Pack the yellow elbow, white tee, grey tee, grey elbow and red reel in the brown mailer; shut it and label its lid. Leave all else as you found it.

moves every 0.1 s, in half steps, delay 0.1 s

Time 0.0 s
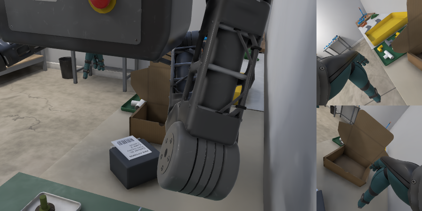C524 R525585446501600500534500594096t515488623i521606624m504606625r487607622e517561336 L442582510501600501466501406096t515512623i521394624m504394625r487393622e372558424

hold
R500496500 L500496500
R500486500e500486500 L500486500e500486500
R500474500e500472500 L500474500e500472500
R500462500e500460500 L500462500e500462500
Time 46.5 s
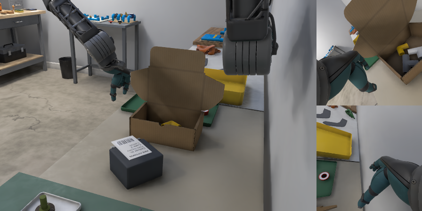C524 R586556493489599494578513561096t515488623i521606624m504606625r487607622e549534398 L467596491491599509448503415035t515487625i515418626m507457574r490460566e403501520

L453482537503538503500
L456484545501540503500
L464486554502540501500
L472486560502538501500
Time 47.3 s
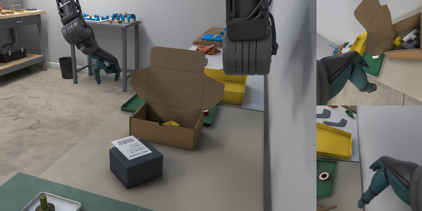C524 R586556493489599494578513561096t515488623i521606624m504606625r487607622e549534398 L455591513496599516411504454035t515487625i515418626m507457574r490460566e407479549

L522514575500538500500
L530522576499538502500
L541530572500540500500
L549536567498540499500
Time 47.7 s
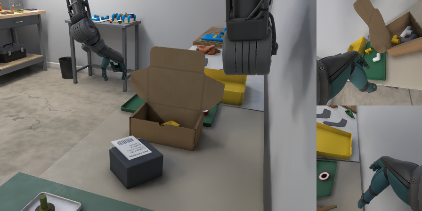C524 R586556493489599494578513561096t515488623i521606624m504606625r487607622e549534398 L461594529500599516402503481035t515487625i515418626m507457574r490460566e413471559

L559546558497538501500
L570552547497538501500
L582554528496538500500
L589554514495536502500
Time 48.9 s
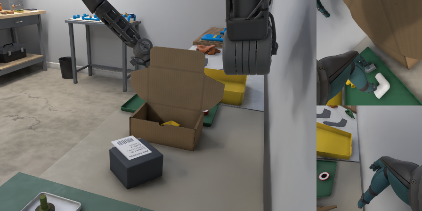C524 R586556493489599494578513561096t515488623i521606624m504606625r487607622e549534398 L513615531502600503412500547035t515487625i515418626m507457574r490460566e425503549

L559496470493510506500
L529498486
L510500495
hold
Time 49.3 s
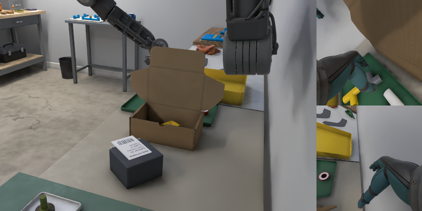C524 R586556493489599494578513561096t515488623i521606624m504606625r487607622e549534398 L523614526499600500415499553035t515487625i515418626m507457574r490460566e433511546

hold
L501518498t500494500i500504500
L498536499501502498500
L501544498t500494500i500505500
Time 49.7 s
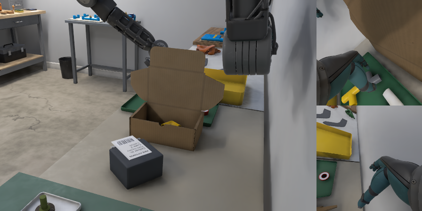C524 R586556493489599494578513561096t515488623i521606624m504606625r487607622e549534398 L523617525499600500415499553031t515485625i515420626m507457574r490460566e434512545

L500540500t500496500i500506500
L500536500t500496500i500507500
L500530500t500496500i500507500
L500518500t500496500i500508500
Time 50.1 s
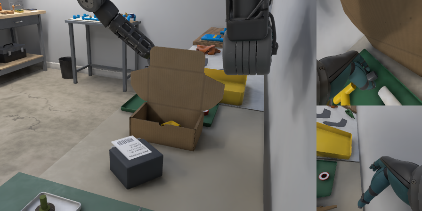C524 R586556493489599494578513561096t515488623i521606624m504606625r487607622e549534398 L523625525500600500415500553022t515479625i515428626m507457574r490460566e438516542

Lt500496500i500508500
Lt500495500i500508500
Lt500495500i501508500
Lt500497499i501506498
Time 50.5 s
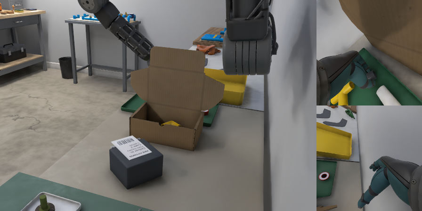C524 R586556493489599494578513561096t515488623i521606624m504606625r487607622e549534398 L523627525500600500415500553014t515475625i515436627m507457574r490460566e439517541

Lt501491497i502511496m500500499r500500498
Lt501484495i502515494m500500497r500500497
Lt502482495i503515495r500500497
Lm500500497r500500497
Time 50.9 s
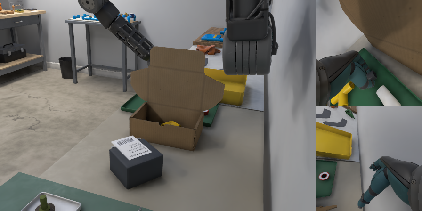C524 R586556493489599494578513561096t515488623i521606624m504606625r487607622e549534398 L523627525500600500415500553013t515475624i516438625m507457571r490460563e439517541

Li502515495m500500497r500500497
Lm500500497r500500497
L500496500
L500476500t502484496m500500497r500499497
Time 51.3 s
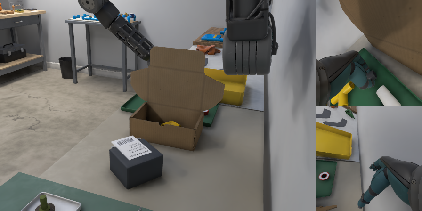C524 R586556493489599494578513561096t515488623i521606624m504606625r487607622e549534398 L523627525500600500415500553012t515475624i515438625m507456568r490460560e439517541

L497452503
L479438509500496500500m500500497r500499498e462458532
L457438516498490499500
L430448524498484499500t501483496m500499498r500499499
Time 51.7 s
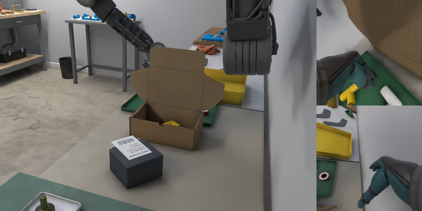C524 R586556493489599494578513561096t515488623i521606624m504606625r487607622e549534398 L519615527500600500414500550013t515475624i515438625m507456565r490459557e431509547

L410456531500480500500
L398462535500478500500
L396462534500476500500t501484496m500499499r500499499
L397464533500476500500
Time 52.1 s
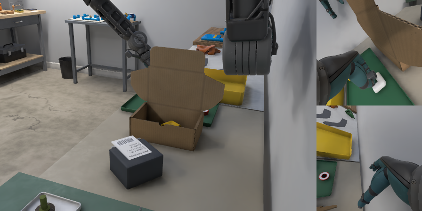C524 R586556493489599494578513561096t515488623i521606624m504606625r487607622e549534398 L499606534500600500407500536013t515475624i515438625m507455563r490458556e418491553

L397464526500478500500
L395466526500478500500e506398550
L395466521500478500500
L392466518500478500500
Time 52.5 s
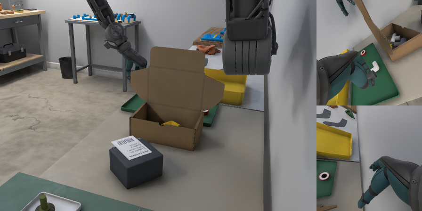C524 R586556493489599494578513561096t515488623i521606624m504606625r487607622e549534398 L479600539500600500402500522013t515475624i515438625m507455563r490457556e416475560

L390468506500478500500
L392470496500480500500
L395474483500480500500
L402480459500478500500
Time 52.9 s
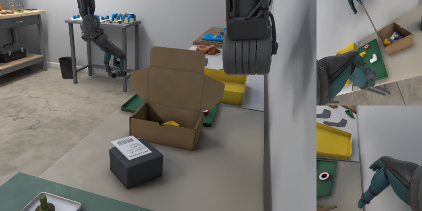C524 R586556493489599494578513561096t515488623i521606624m504606625r487607622e549533398 L456593540500600500400500506013t515475624i515438625m507455563r490457556e420460566

L418486436500478500500
L457494412500478500500
L497504398500480500500
L534510397500480500500
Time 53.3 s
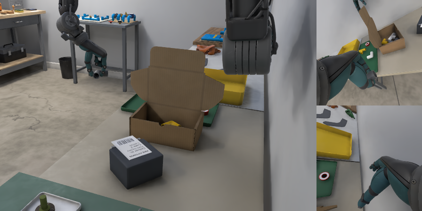C524 R586556493489599494578513561096t515488623i521606624m504606625r487607622e549533397 L443590525501600500401501490013t515475624i515438625m507455563r490457556e418461564

L558514407500480500500
L577514419500480500500
L587514427500480500500
L592514435500480500500
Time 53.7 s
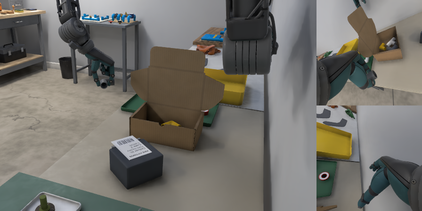C524 R586556493489599494578513561096t515488623i521606624m504606625r487607622e549533398 L455593506500600500403500475013t515475624i515438625m507455563r490457556e410473554

L598514442500482500500
L602512448500482500500
L603510450500482500500
L604510455500482500500
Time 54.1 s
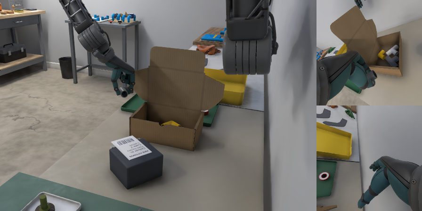C524 R586556493489599494578513561096t515488623i521606624m504606625r487607622e549533398 L476596494500600500408500462013t515475624i515438625m507455563r490457556e405489540

L603510461500482500500
L589508470500484500500
L566504479500488500500
L534502490
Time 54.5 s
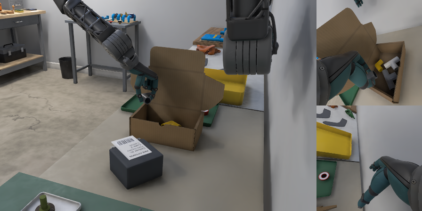C524 R586556493489599494578513561096t515488623i521606624m504606625r487607622e549533398 L497598486500600500414500450013t515475624i515438625m507455563r490457556e410508522

L512500498
hold
hold
L505520509
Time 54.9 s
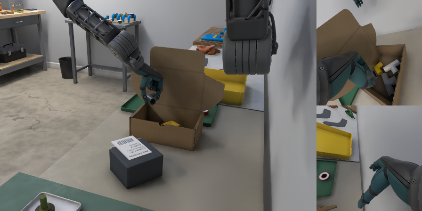C524 R586556493489599494578513561096t515488623i521606624m504606625r487607622e549533398 L499598485500600500414500449013t515475624i515438625m507455563r490457556e411509521

L510542519
L514560525
L513570522
L507572516
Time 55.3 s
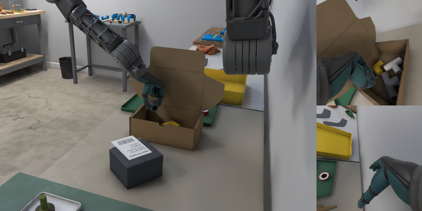C524 R586556493489599494578513561096t515488623i521606624m504606625r487607622e549533398 L501610490500600500414500449013t515475624i515438625m507455563r490457556e415513520

L505570509
L501564503
L502554501
L500540500
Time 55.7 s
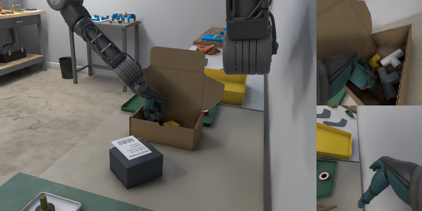C524 R586556493489599494578513561096t515488623i521606624m504606625r487607622e549533398 L502622491500600500414500449013t515475624i515438625m507455563r490457556e419517516

L500528500
hold
L498504499
hold
